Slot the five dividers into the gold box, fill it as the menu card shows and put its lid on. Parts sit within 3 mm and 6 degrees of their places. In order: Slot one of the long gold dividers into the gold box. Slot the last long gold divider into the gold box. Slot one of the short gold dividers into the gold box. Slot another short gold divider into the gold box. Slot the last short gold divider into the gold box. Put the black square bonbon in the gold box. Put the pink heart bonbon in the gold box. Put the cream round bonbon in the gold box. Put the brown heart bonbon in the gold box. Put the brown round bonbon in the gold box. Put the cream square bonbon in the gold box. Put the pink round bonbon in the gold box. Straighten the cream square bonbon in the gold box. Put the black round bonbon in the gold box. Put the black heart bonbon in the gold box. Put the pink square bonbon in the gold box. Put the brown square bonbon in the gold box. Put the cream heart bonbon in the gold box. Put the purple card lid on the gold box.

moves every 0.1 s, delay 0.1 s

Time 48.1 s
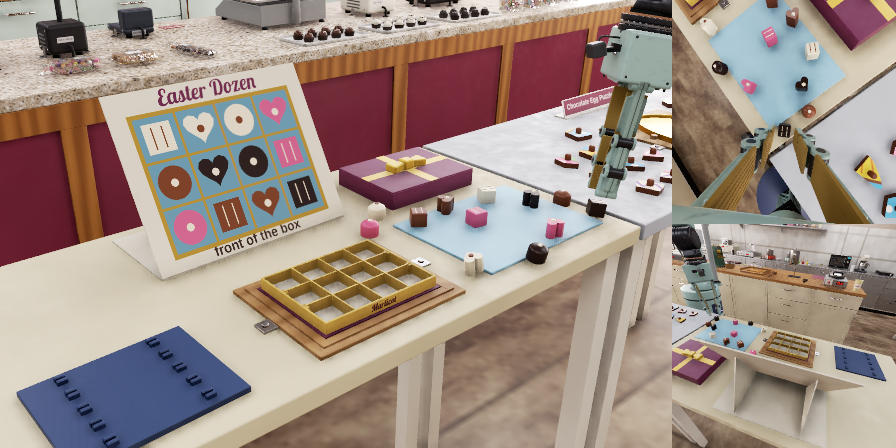C525 R610608527484598491511511599038e675419529

hold
R498507499501500499500
R497512499502500498500
R496514499502500499500
R499511499
R500506499
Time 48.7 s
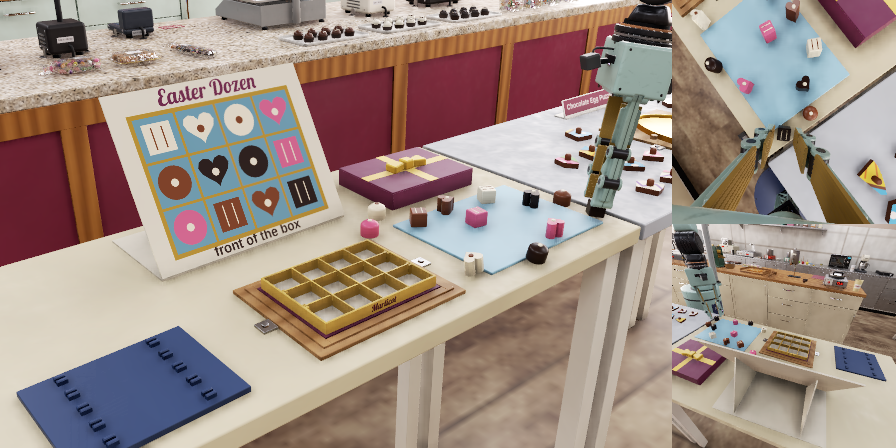C525 R609613527486599493511509599038e668422528

R500502500
hold
hold
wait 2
R499500500
R499500499
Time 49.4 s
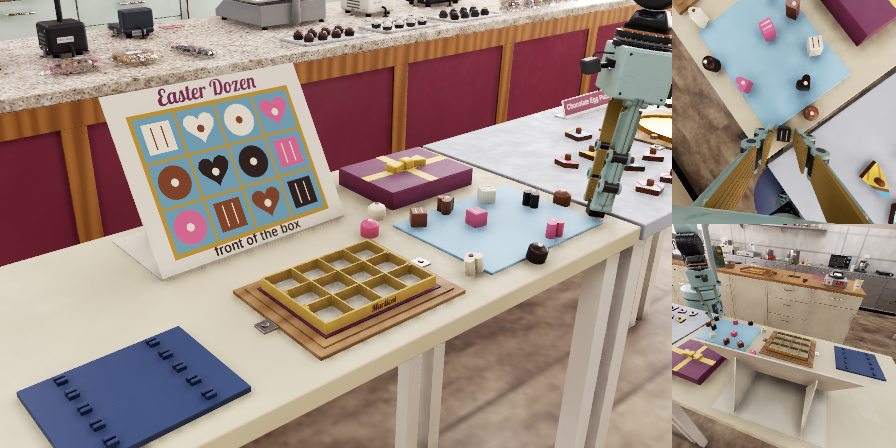C525 R609614527486599493511509599038e668422528

hold
hold
hold
R500500500500500500486
hold
hold
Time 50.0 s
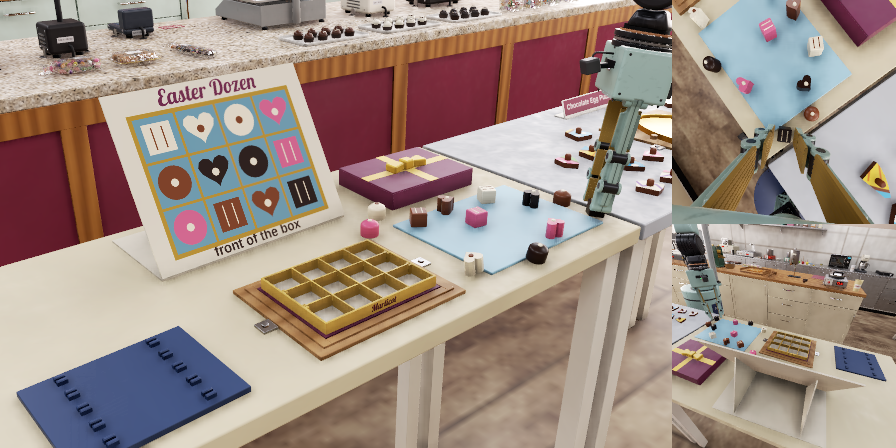C525 R609614526486599493511509599037e668422528

hold
hold
hold
R500496500
R500491500
